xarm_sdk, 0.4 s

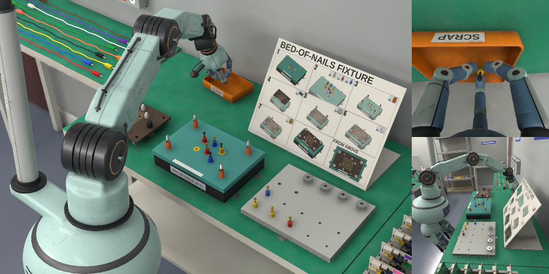R 703 227 833, 37 -5 -93, 58 79 19, 12, tips 0 -14 147, 13 7 146, -12 6 147. Base. Camera -673 -949 2081, 56 52 -64, 65 -76 -5
arm.set_servo_cartesian([703.0, 227.4, 833.3, 168.3, 18.8, 139.7])
arm.set_gripper_position(70)
arm.move_thumb(0.0, -13.8, 147.3)
arm.move_index(12.6, 6.7, 146.5)
arm.move_middle(-11.8, 6.2, 146.7)
base.move(0.0, 0.0, 0.0)

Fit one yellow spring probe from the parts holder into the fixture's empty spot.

arm.set_servo_cartesian([703.0, 227.0, 846.5, 168.3, 18.8, 139.2])
arm.set_gripper_position(135)
arm.move_thumb(0.0, -20.0, 146.4)
arm.move_index(16.2, 9.6, 146.2)
arm.move_middle(-17.1, 9.8, 145.9)
base.move(-0.2, 0.0, 0.0)
